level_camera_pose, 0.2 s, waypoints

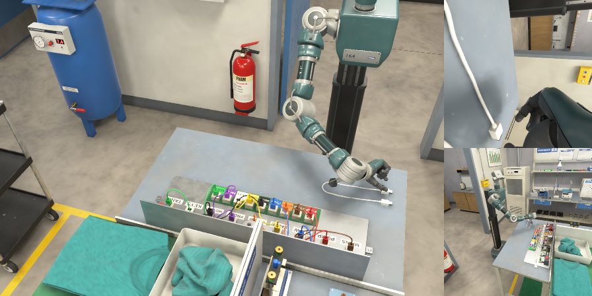R 533 1160 1026, 72 66 -21, 28 1 96, 22, tips 15 21 124, 15 72 125, 6 44 74, -10 40 66, -21 39 59. Base. Camera 2003, -4 68 73, 100 5 0
R633790506572566479528501596022t500500500i500500500m500500500r500500500l500500500 B500500500

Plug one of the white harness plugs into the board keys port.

R633793506571567479529500596018t500503500i500497500
